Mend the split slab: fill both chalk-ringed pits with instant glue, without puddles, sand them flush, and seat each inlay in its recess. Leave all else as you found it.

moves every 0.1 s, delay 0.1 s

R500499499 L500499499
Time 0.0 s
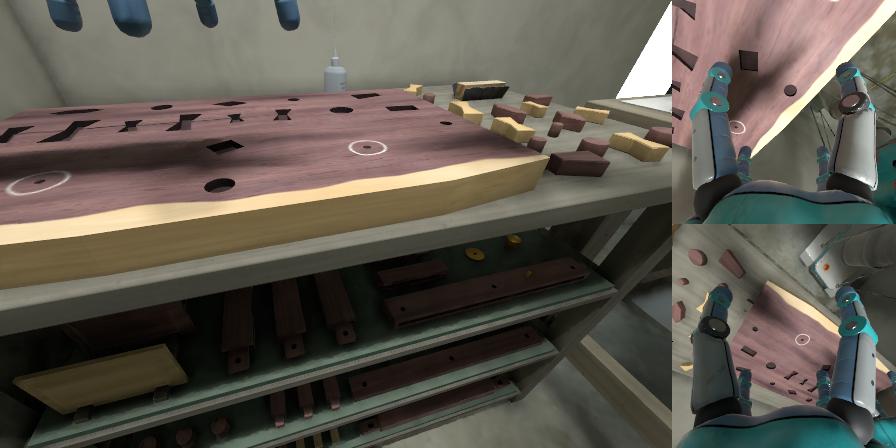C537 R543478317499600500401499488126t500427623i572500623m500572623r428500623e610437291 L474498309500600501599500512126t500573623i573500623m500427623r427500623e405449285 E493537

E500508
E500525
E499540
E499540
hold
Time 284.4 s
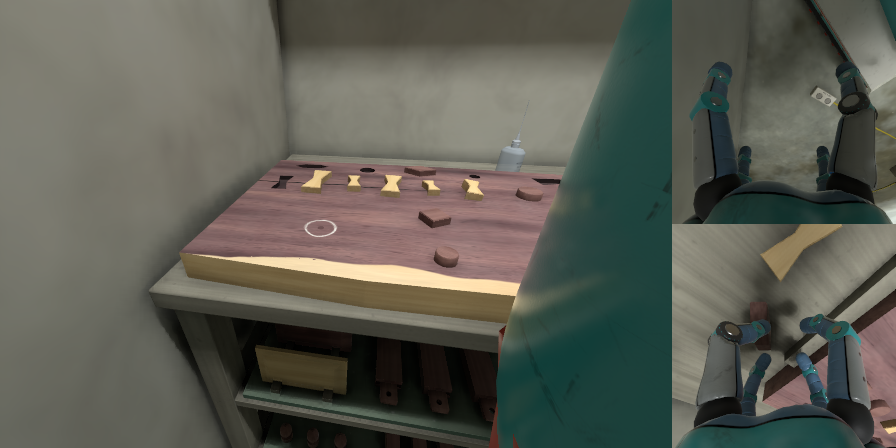C530 R638546349500600500403500525043t500472624i531500623m500529624r469500623e630496277 L449664148500600500561500579126t500573623i573500623m500427623r427500623e455542126 E448530

Rt500506500i494500500m500494500r505500500
Rt500506500i494500500m500494500r505500500
Rt500506500i494500500m500494500r505500500
Rt500506500i494500500m500494500r505500500
Rt500506500i494500500m500494500r506500500
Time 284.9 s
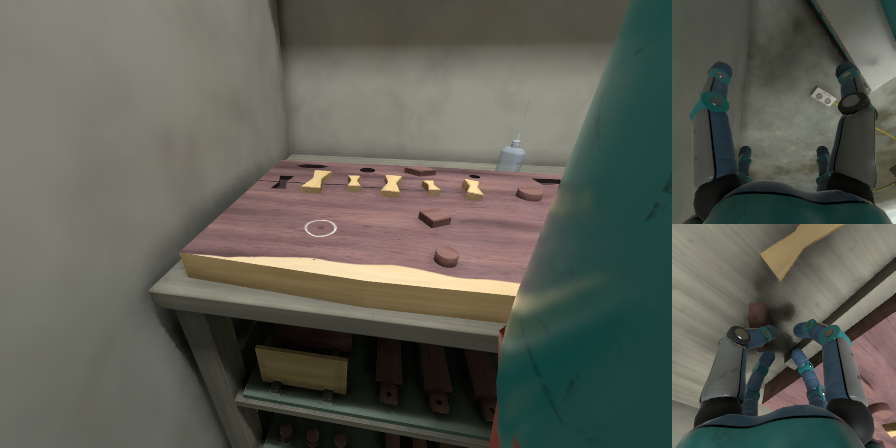C530 R638547349500600500403500525026t500481624i522500623m500521624r476500623e630496277 L449664148500600500561500579126t500573623i573500623m500427623r427500623e455542126 E448530

Rt500506500i494500500m500494500r506500500
Rt500506500i494500500m500494500r506500500
Rt500506500i494500500m500493500r506500500
Rt500506499i494500499m500493499r506500499
Rt500506499i494500499m500493499r506500499
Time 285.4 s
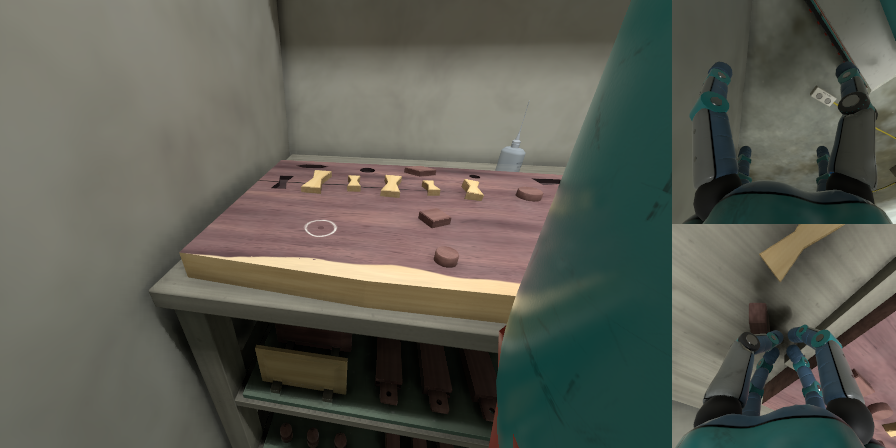C530 R638547349500600500403500525009t500490624i514500624m500512624r484500624e630496277 L449664148500600500561500579126t500573623i573500623m500427623r427500623e455542126 E448530

Rt500506500i494500500m500493500r506500500
R500500500i495500500m500494500
R500505500t500503500i495500500m500495500r505500500
R500511500i493500499m500496499r506500500
R500513500i493500499r507500499
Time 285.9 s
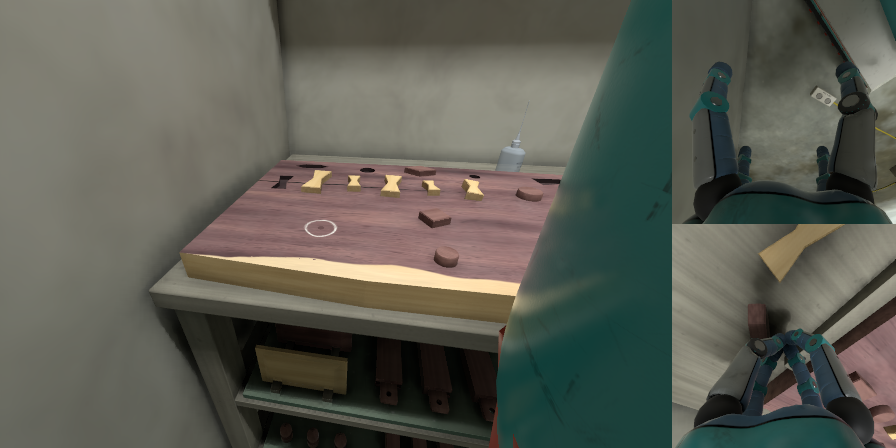C530 R638548349500600500403500525000t500495624i510500625m500506625r490500624e630497277 L449664148500600501561500579126t500573623i573500623m500427623r427500623e455542126 E448530

R501512500i494500498m500496498
R503507502t500506497i492500496m500492496r507500496
R506501504t500505497
R506496504
R505494503t500505497i492500495r507500496
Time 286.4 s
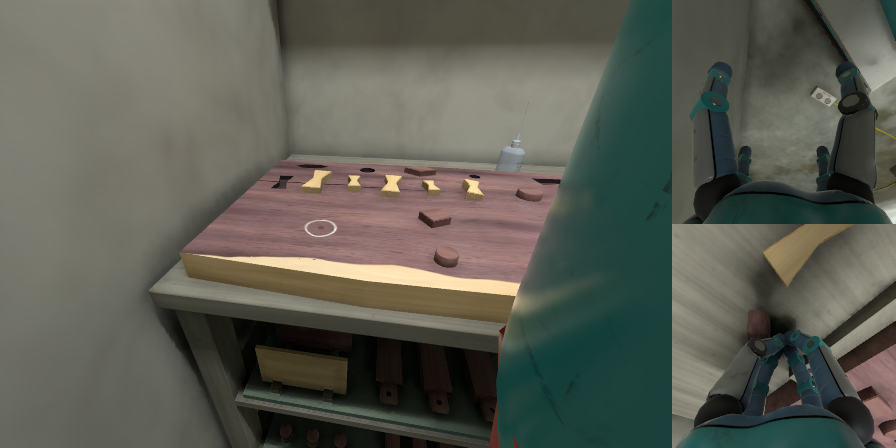C530 R640553350500600500403500525000t500495624i508500625m500506625r491500624e629499278 L449664148500600500561500579126t500573623i573500623m500427623r427500623e455542126 E448530

R505494502t500506497i491500495m500491495r508500496
R505494503
R505495503
R505495503i492500496r507500496
R506496503t500505497
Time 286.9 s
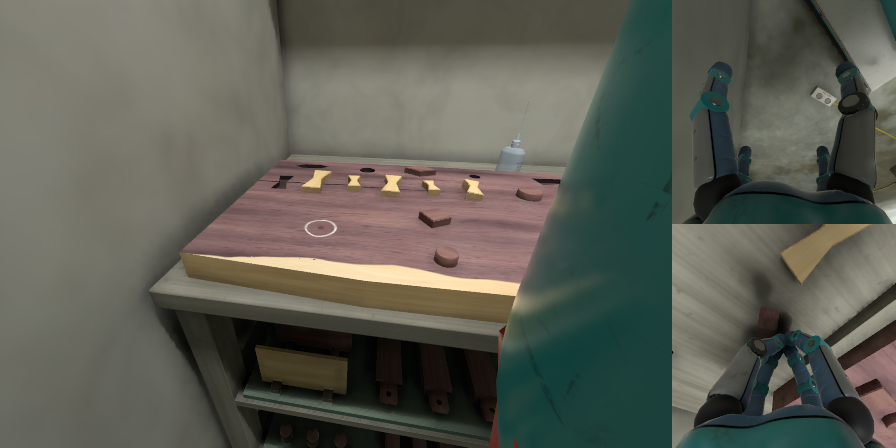C530 R643550351500600500403500525000t500495624i508500625m500506625r491500624e629497280 L449664148500600500561500579126t500573623i573500623m500427623r427500623e455542126 E448530

R506497504
R506497504
R506498504
hold
R501499501m500492496
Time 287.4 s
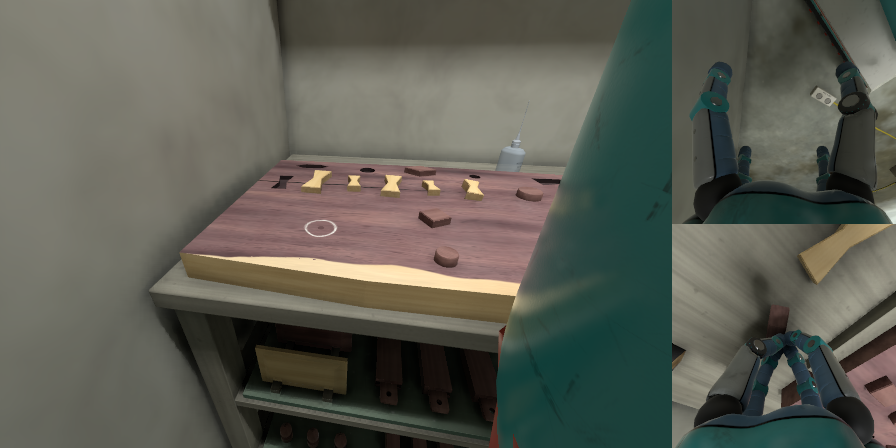C530 R646549353500600500403500525000t500495624i508500625m500505624r491500624e629496283 L449664148500600500561500579126t500573623i573500623m500427623r427500623e455542126 E448530

hold
Ri493500496
hold
hold
R500499499
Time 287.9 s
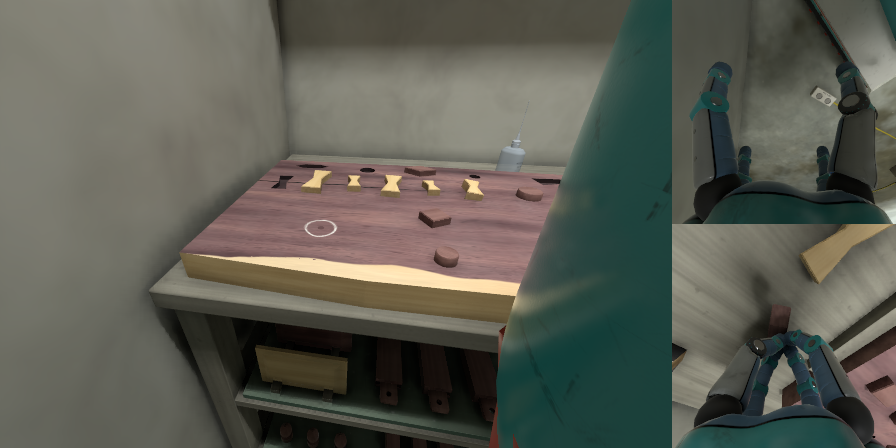C530 R646549354500600500403500525000t500495624i509500624m500506625r491500624e629496283 L449664148500600500561500579126t500573623i573500623m500427623r427500623e455542126 E448530

Rr506500497
hold
hold
R504495502t500501498i496500497m500496497r503500498
R507490505t500487501i510500500m500510500r490500500
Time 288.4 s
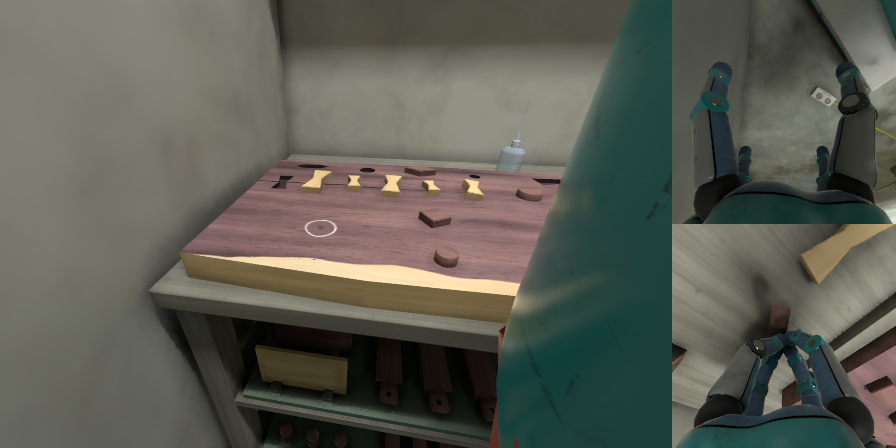C530 R646549353500600500403500525000t500495624i509500624m500506625r491500624e629496283 L449664148500600500561500579126t500573623i573500623m500427623r427500623e455542126 E448530

R507489506t500471501i525500500m500527500r476500500
R505491505t500468500i529500500m500528500r472500500
R503494502t500478498m500525499
Rr488500499
Ri505500499
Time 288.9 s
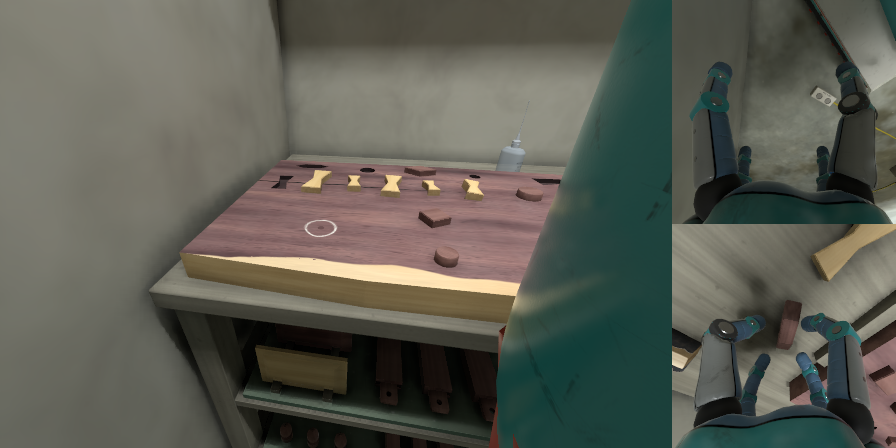C530 R649545355500600500403500525056t500463623i536500624m500532624r465500624e630493286 L449664148500600500561500579126t500573623i573500623m500427623r427500623e455542126 E448530

hold
hold
hold
Rt500501501i499500500
hold
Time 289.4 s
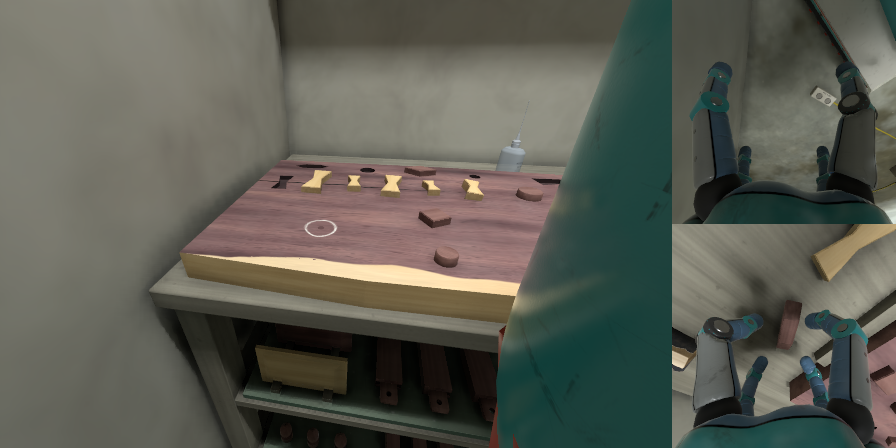C530 R649545355500600500403500525062t500462623i538500623m500537623r462500623e630493286 L449664148500600500561500579126t500573623i573500623m500427623r427500623e455542126 E448530

Rt500501500
hold
hold
R501500500500502500500t500509500i491500500m500492500r508500500
R502501501500504500500t500512500i488500500m500488500r512500500
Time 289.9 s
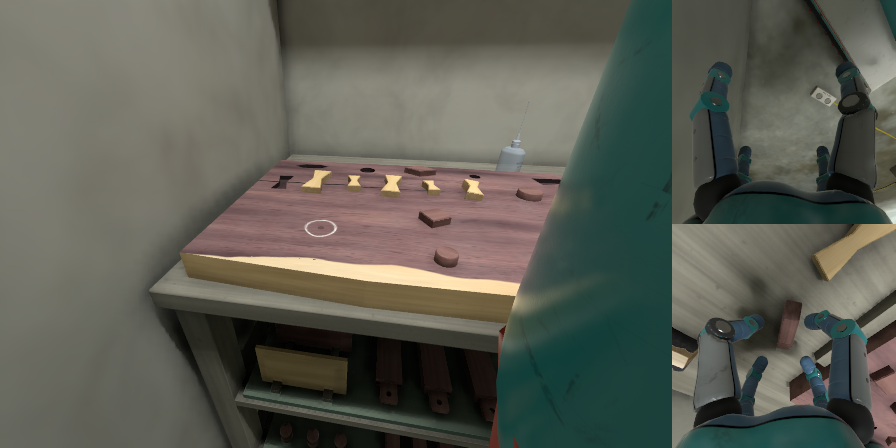C530 R649545355500600500403500526061t500463623i537500623m500537623r462500623e630493286 L449664148500600500561500579126t500573623i573500623m500427623r427500623e455542126 E448530

R502502501500504500500t500512500i487500500m500488500r512500500
R502502501500504500500t500512500i487500500m500488500r512500500
R502502500500504500500m500490500r510500500
R502501500500504500500t500504499i493500498m500494498r506500498
R502502500500504500500t500503500i496500500m500497500r503500500
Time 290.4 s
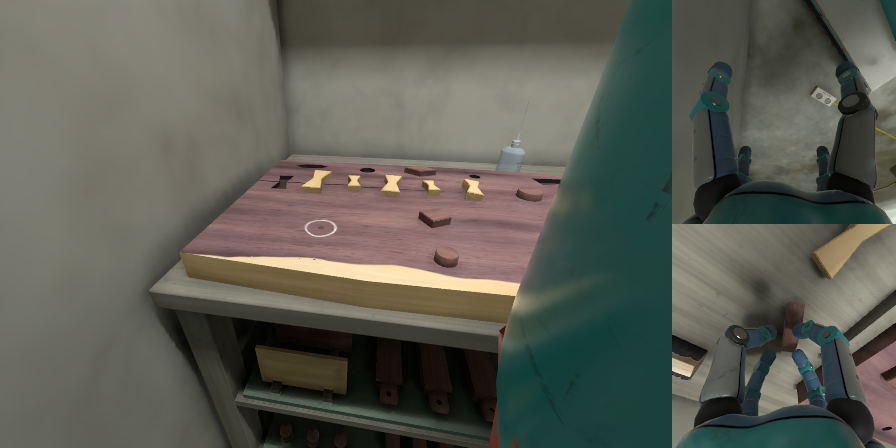C530 R650547356500600500406500533027t500480623i521500624m500521623r478500623e629494287 L449664148500600500561500579126t500573623i573500623m500427623r427500623e455542126 E448530

R502502501500504500500t500501500i497500499m500497499r503500499
R502502501500504500500t500505499i493500498m500493498r507500498
R502501501500504500500t500501500i499500500m500499500r501500500
R502501500500505500500t500503498i495500498m500496498r504500498
R502501500500504499500t500499500i502500501m500501501r499500501
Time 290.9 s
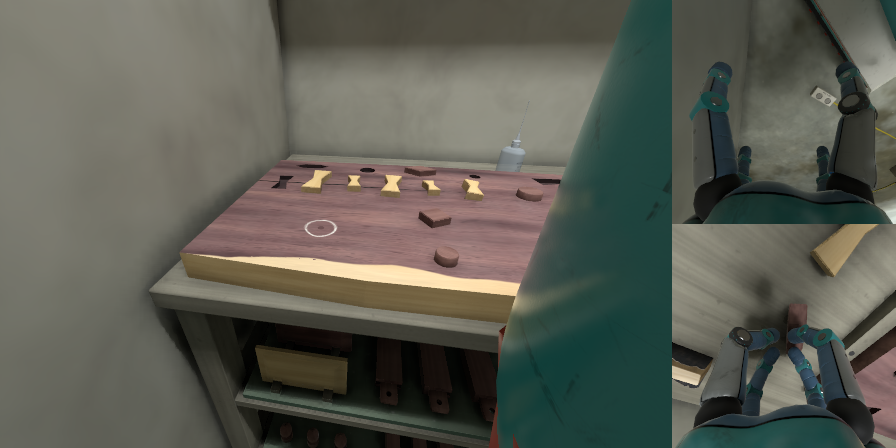C530 R652548356500600500409500541019t500484622i515500622m500516622r484500622e629495288 L449664148500600500561500579126t500573623i573500623m500427623r427500623e455542126 E448530

R501501500500502499500t500502499i497500499m500498499r502500499
R500500500500501500500t500505499i493500497m500493498r507500498
R500502500t500508497i489500495m500489495r511500495
R500503500
R500503500t500495502i508500503m500506503r494500503
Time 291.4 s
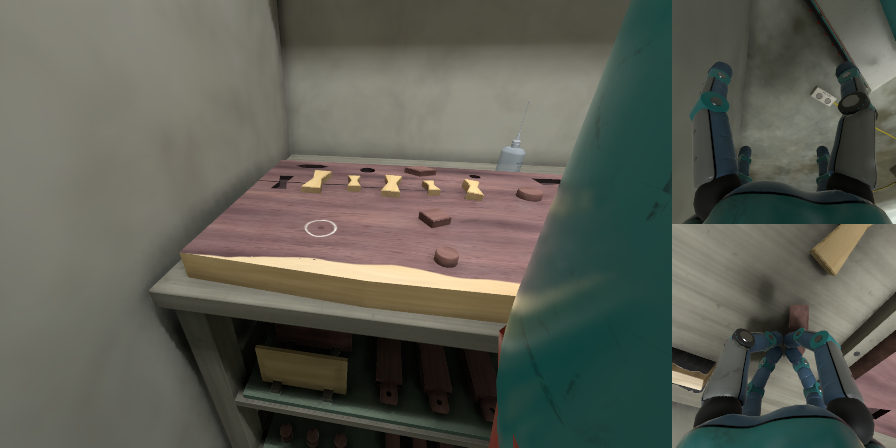C530 R652549356500600500410500544006t500490620i508500619m500509619r491500619e629495288 L449664148500600500561500579126t500573623i573500623m500427623r427500623e455542126 E448530

hold
R502499501i509500504
R504498501
R505499502t500499501
R506499502m500502501
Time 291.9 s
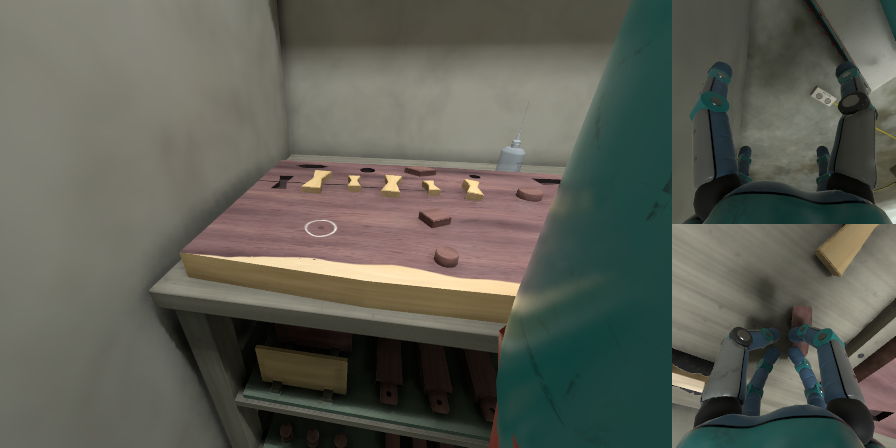C530 R653550356500600500410500544018t500484623i516500623m500516622r484500623e629495288 L449664148500600500561500579126t500573623i573500623m500427623r427500623e455542126 E448530

R507499503m500502501
R507499503
R507499503
R507499502m500499500
R508499502m500499500
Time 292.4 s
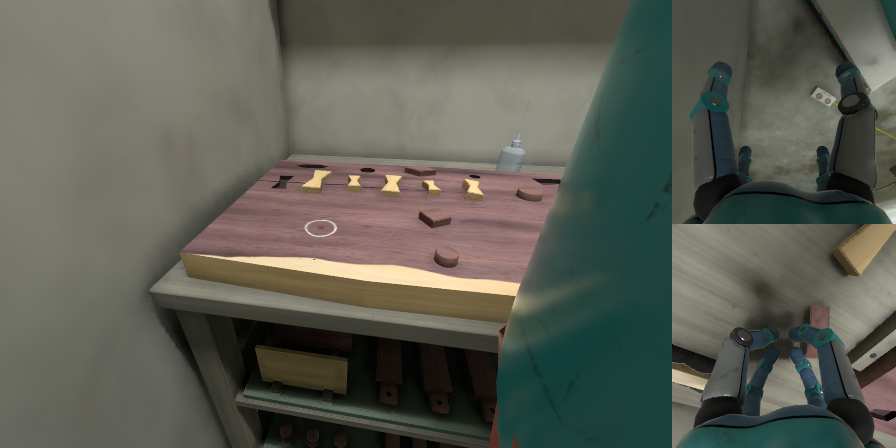C530 R657550358500600500410500544021t500483623i516500623m500517623r483500623e628494292 L449664148500600501561500579126t500573623i573500623m500427623r427500623e455542126 E448530

R508499503
R508498503
R506497502
R503497502
R501498501
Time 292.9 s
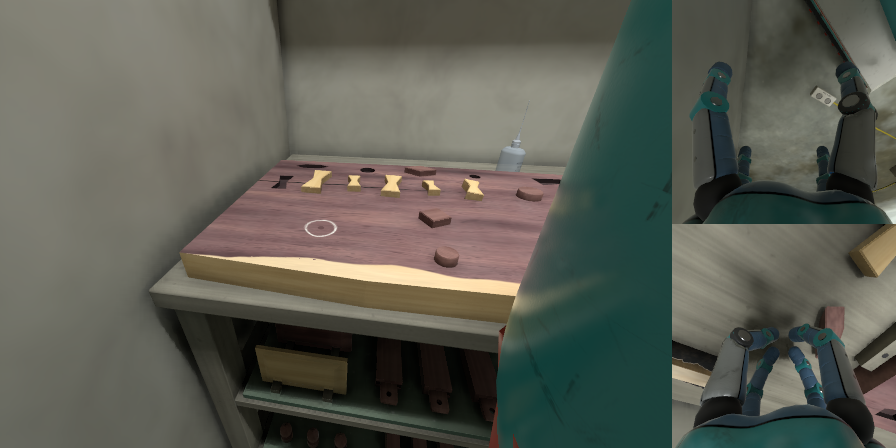C530 R661550359500600500410500544020t500483623i516500623m500516623r483500623e627493295 L449664148500600500561500579126t500573623i573500623m500427623r427500623e455542126 E448530

hold
hold
R494495498t500492500i508500500m500508500r492500500
R488492496t500483500i517500500m500517500r483500500
R483495494t500481500i520500500m500520500r481500500
R482499493r485500500
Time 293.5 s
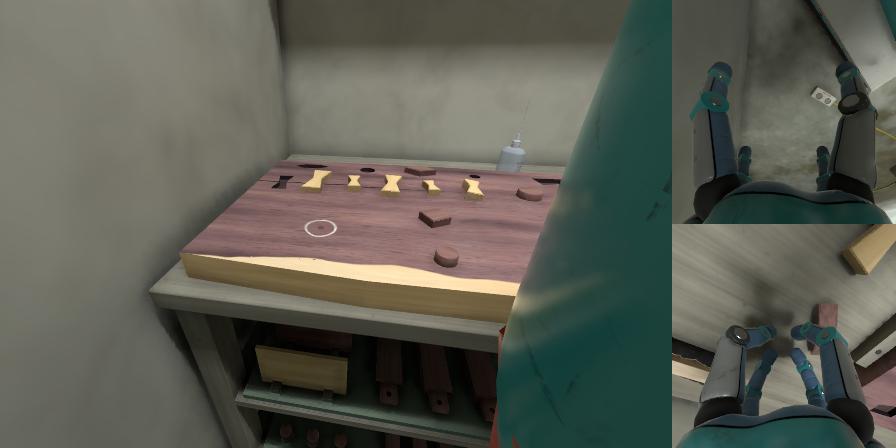C530 R658548359500600500410500544032t500476624i522500623m500522623r478500623e628493293 L449664148500600500561500579126t500573623i573500623m500427623r427500623e455542126 E448530

R488499496
R496499498
hold
hold
hold
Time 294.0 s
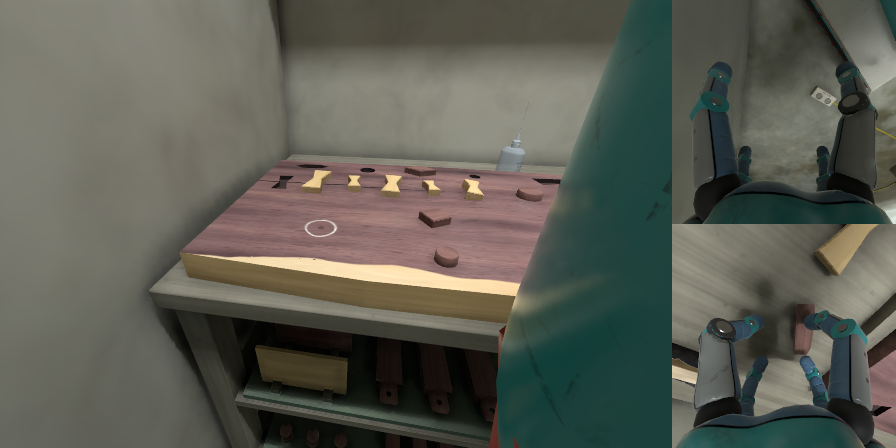C530 R653548356500600500410500544061t500463623i537500623m500537623r463500623e629494288 L449664148500600500561500579126t500573623i573500623m500427623r427500623e455542126 E448530

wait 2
Rt500509500i492500500m500491500r508500500
R499499500t500513500i488500500m500488500r512500500
R498500500t500513500i488500500m500487500r512500500
Rt500513500i488500500m500487500r512500500
R498500499t500506500i488500500r511500500
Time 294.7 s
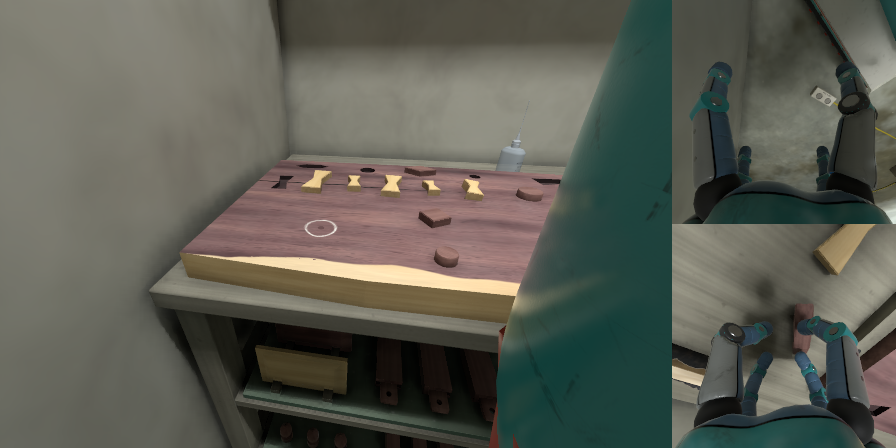C530 R653548357500600500410500544037t500476624i527500623m500526624r473500623e629494288 L449664148500600500561500579126t500573623i573500623m500427623r427500623e455542126 E448530

R498500499t500506500i495500500r505500500
R499500499i494500500m500495500r505500500
R499500500t500505498i496500498m500494498r504500498
R498500500t500501500i497500500m500498500r503500500
R498500500i499500500
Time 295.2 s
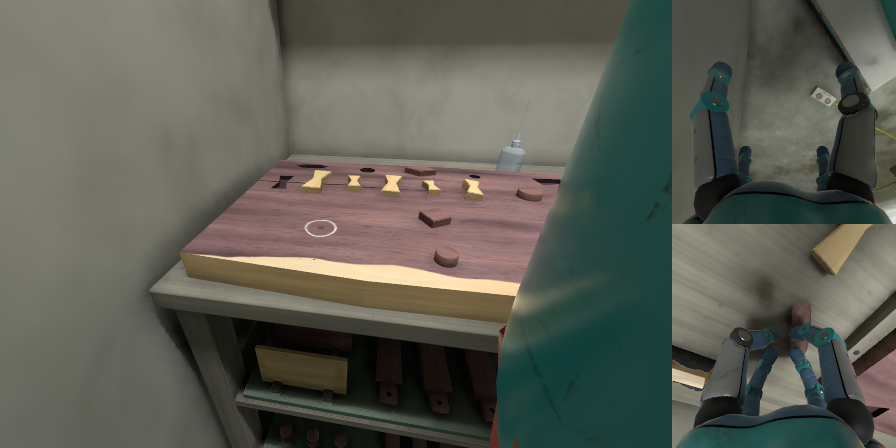C530 R652548356500600500410500544019t500484623i517500623m500516623r482500623e629495288 L449664148500600500561500579126t500573623i573500623m500427623r427500623e455542126 E448530

R498500499
hold
R499499500
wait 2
R500499500
R500501500
